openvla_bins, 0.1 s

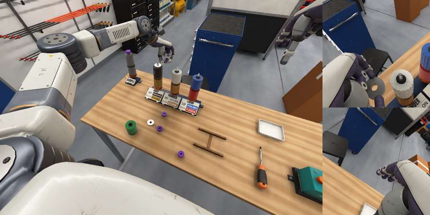R 361 -170 382, 0 63 78, 43 -70 57, 96, tips 15 -12 123, 21 106 124, 4 106 125, -13 107 122, -28 104 102. L 38 -249 705, 22 77 60, -70 56 -45, 21, tips 17 -22 106, 17 -71 108, 6 -45 63, -10 -43 56, -22 -42 51. Base. Head 25 51. Camera 644, 0 -63 -78

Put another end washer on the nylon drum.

128 128 128 128 128 128 255 128 128 128 128 128 128 128 128 128 128 128 128 128 128 128 135 129 127 128 131 132 14 128 128 128 128 128 128 128 128 128 128 128 128 128 128 128 128 128 128 128 128
